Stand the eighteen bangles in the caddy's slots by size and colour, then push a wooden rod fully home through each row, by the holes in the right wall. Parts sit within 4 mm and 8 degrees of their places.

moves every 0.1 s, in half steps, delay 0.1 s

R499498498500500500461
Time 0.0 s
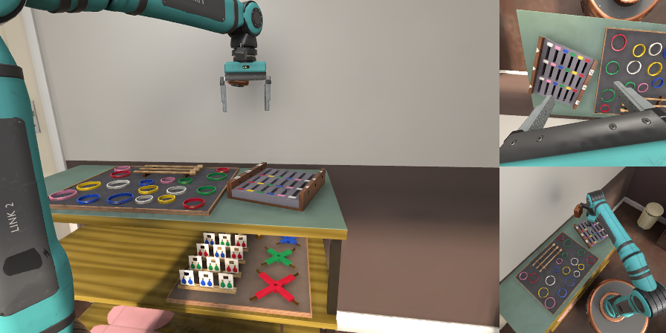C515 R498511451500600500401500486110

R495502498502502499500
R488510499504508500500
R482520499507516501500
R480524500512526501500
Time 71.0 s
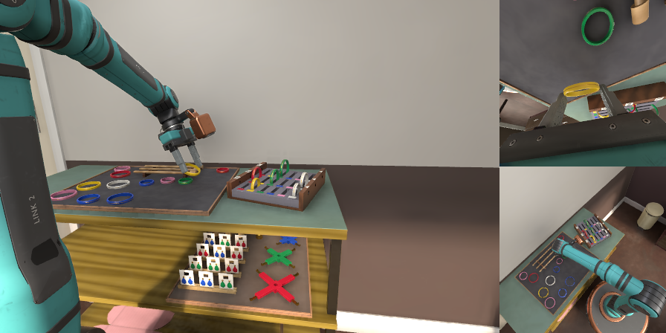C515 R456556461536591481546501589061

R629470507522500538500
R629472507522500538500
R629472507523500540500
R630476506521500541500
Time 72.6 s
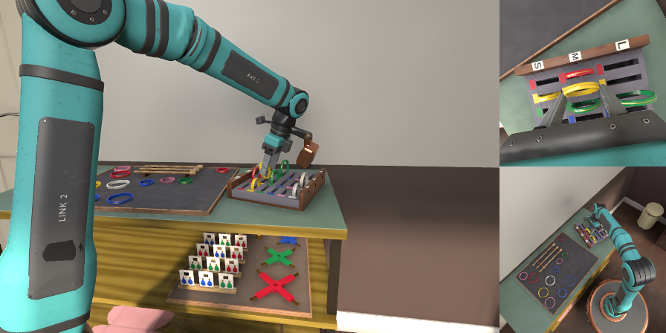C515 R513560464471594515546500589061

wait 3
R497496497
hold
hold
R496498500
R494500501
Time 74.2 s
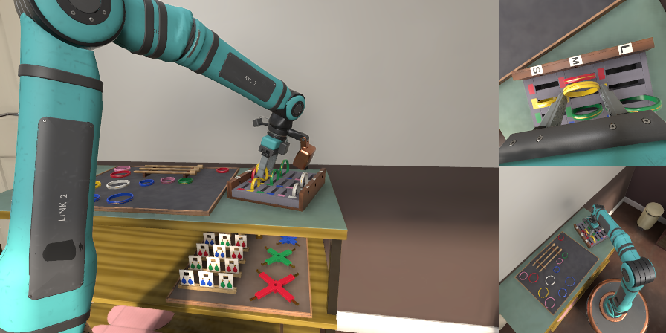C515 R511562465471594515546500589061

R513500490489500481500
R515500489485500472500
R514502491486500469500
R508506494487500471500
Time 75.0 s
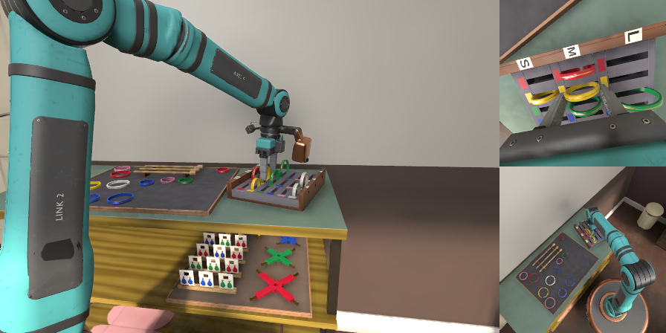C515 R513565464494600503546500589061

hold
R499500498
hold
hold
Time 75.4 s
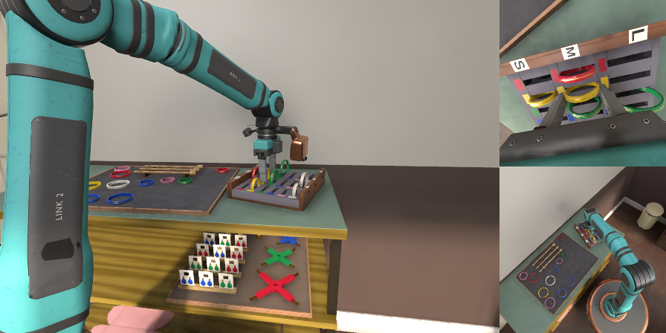C515 R513566464500600500546500589061

R499498498500500500507
hold
hold
hold
R497490499
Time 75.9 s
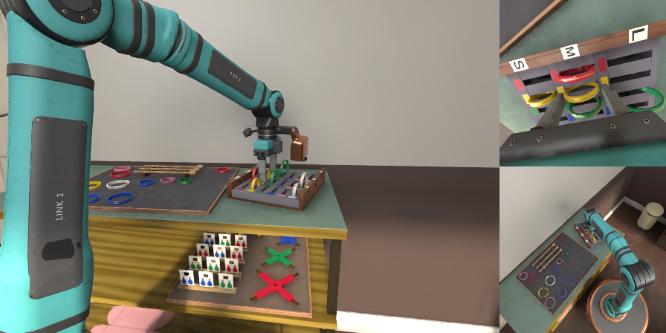C515 R513566464500600500546500589068

R495474498498498496500
R489454501496496491500
R473432504492492484500
R451422507490490478492
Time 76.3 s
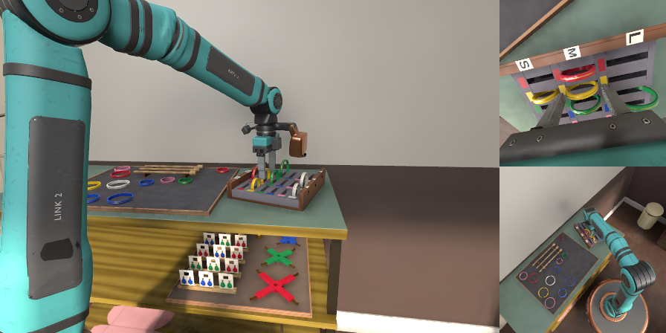C515 R513562464502600499545500589068

R421426514489488472500
R396444519488486468500
R378470523487486466500
R373490525487486466500
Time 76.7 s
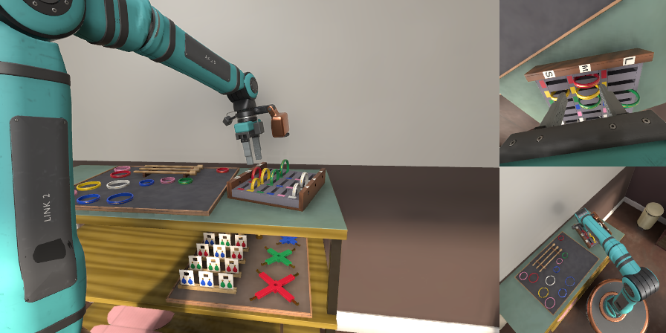C515 R501552467517598493539500592060

R369506525487486466500
R369512525489486466500
R369516525489484467500
R369518525491484467500
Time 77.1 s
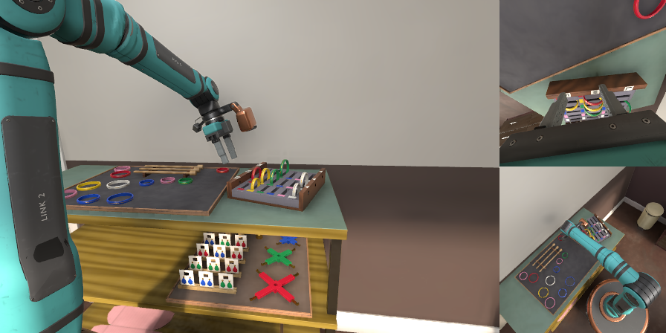C515 R480553471536592488532500595060

R369520525491484467500
R369520525491486467500
R369520525493486466500
R369520525493486466500
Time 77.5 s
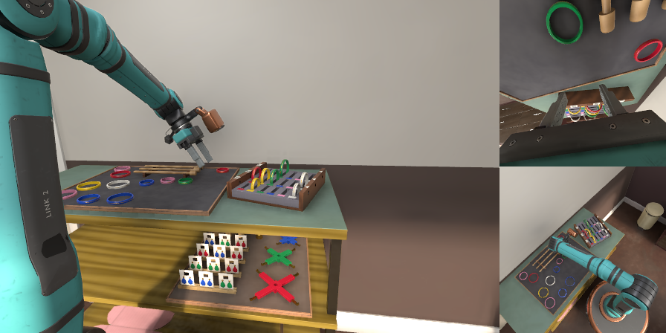C515 R460556476554583487524500597060

R369520525493486466500
R373522525494486468500
R385522522495486469500
R401522519496488473500
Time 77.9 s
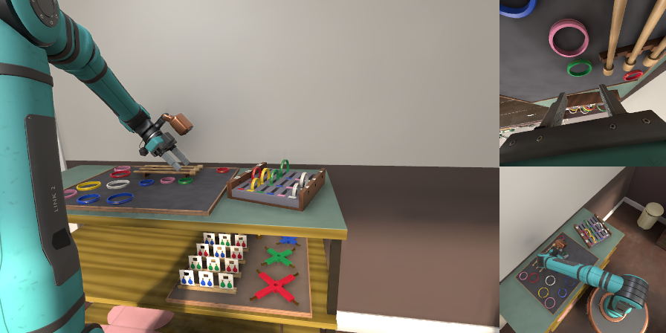C515 R439559480570571488516500599060

R424520513498492481500
R450518510499496487500
R474510505
hold
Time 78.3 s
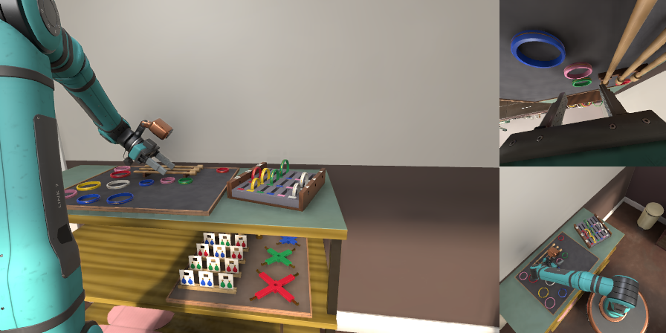C515 R427563483578562491512500599060

R497500499
hold
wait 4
R504498498
hold
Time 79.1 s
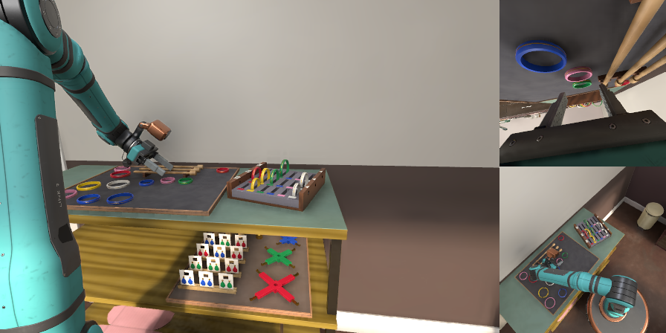C515 R426563483578562491512500599060

hold
hold
hold
R499516498
R499532498
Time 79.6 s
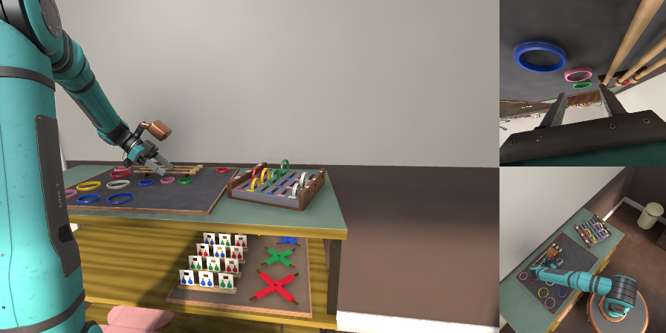C515 R427563483578562491512500599060

R499542498
R499538498
R501524497
R501514497
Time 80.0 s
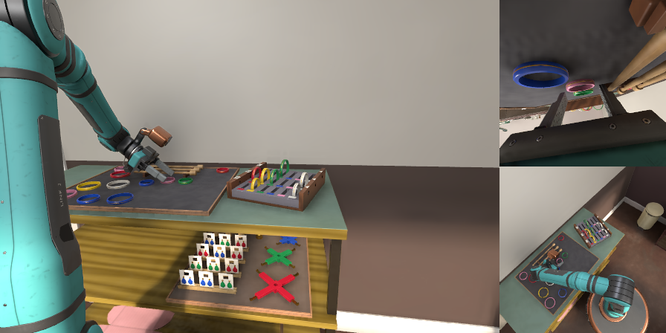C515 R427570483578562491512500599060

hold
R499500498
hold
R499498498500498500488
hold
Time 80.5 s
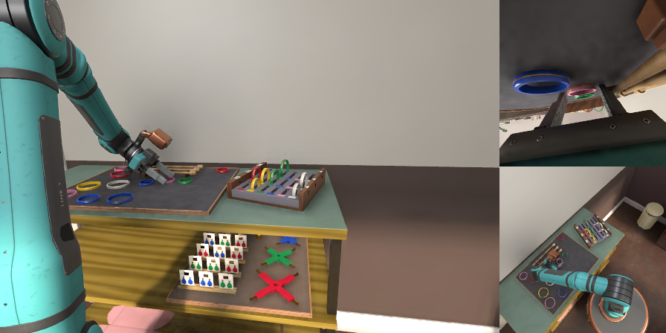C515 R427571483578562491512500599060

hold
hold
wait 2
R505482496501502502500
R512464492501502506500
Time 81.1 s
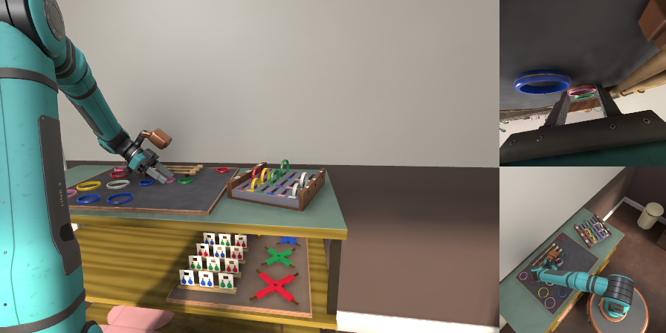C515 R427571483578562491511500599050

R533446485502504514500
R555438475502506523500
R582440462505510531500
R601448451506512537500
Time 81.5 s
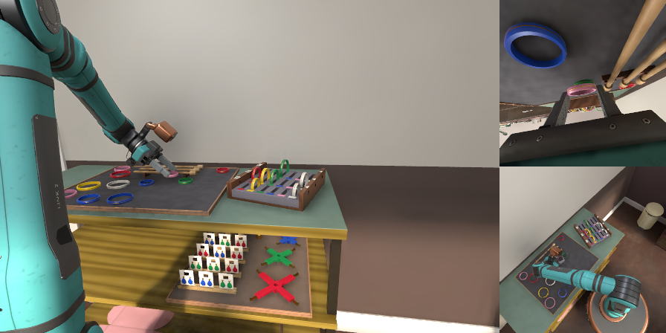C515 R432564481573568490513500599050

R614460446507512539500
R620470445508512541500
R622478444508512541500
R624482443509512540500
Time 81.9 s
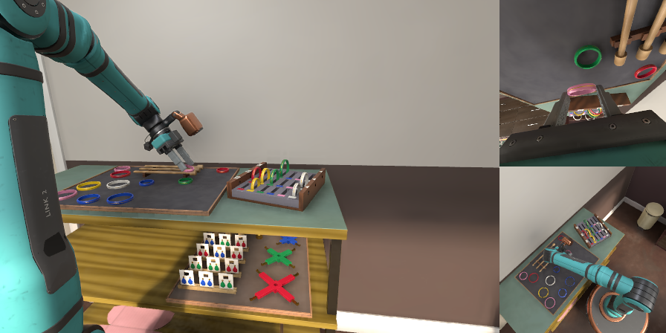C515 R449558473556582488520500598050

R623482441509512540500
R621484442510512537500
R621484442510512537500
R621484442510512537500
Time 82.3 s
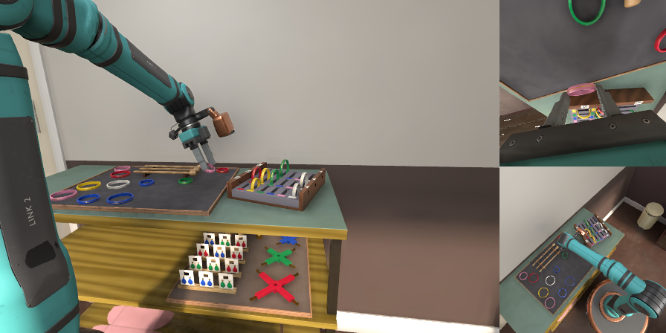C515 R469555463535593490526500596050

R621482442513512538500
R621482442513512538500
R621484442513512538500
R621484442513512538500
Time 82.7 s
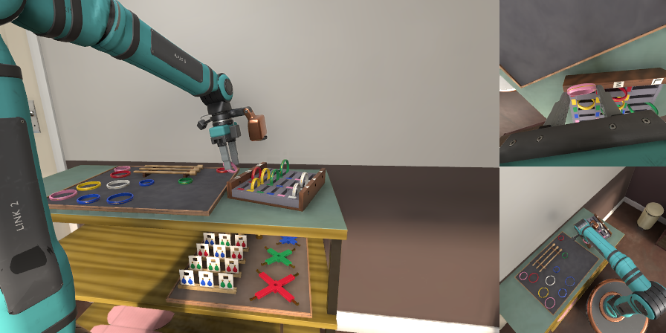C515 R488553454514599495533500595050

R621486442515512537500
R621490442515512537500
R621498442514512535500
R617510444516512535500
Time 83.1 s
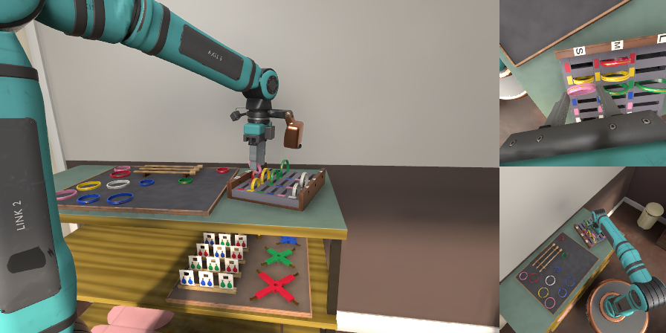C515 R507552445493600503539500592050

R603528451515512533500
R582542458513510529500
R554550473510508522500
R530546484507506515500
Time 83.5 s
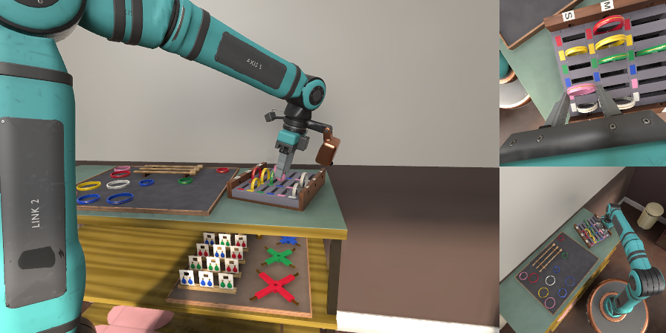C515 R523556438475596512544500590050

R512532492
hold
hold
R498498496
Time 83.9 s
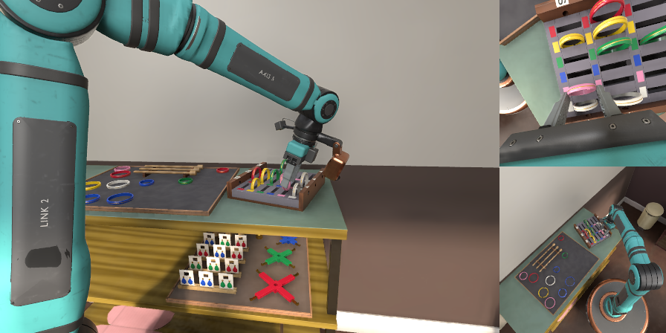C515 R526562437471594515546500589050

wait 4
R497496499
hold
hold
R497498499
R494500501
R492502502
R490504502
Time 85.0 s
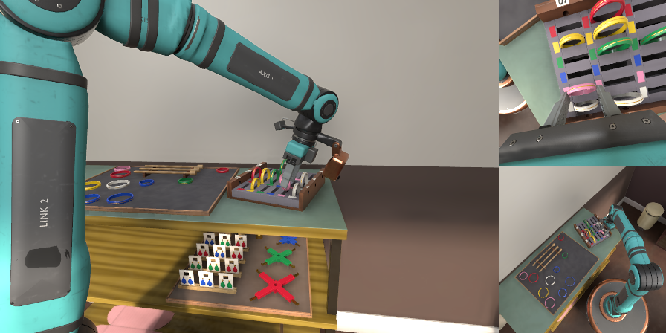C515 R525562437471595515546500589050

R490506502
R490506502
R492506502
R496506500
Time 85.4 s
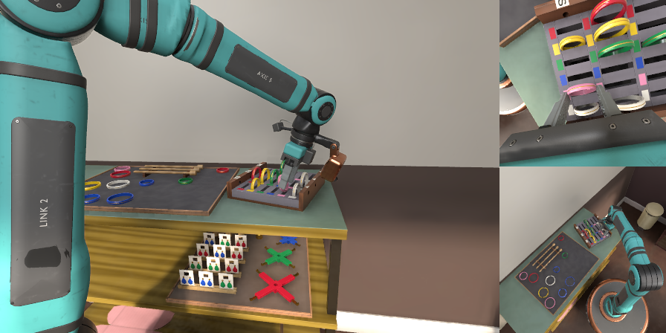C515 R524563437471595515546500589050

R501504497498500496500
R506504495496500491500
R512500492491500480500
R513500490487500473500
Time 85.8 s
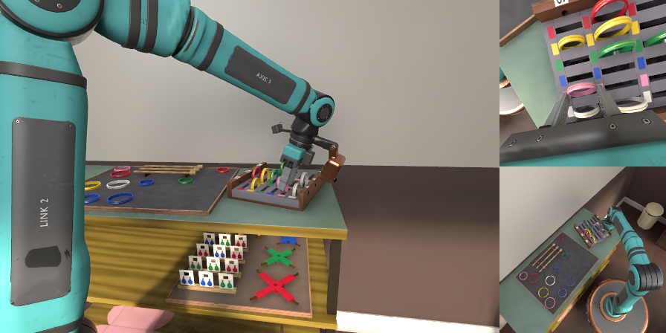C515 R524564437472595514546500589050

R511502491486500469500
R506506493487500471500
R503508497488498475500
R501510497489500476500
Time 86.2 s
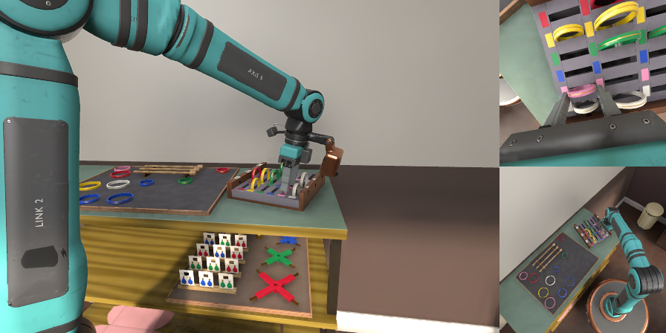C515 R526565436486599507546500589050

R501512497490500478500
R499510498492500484500
hold
hold
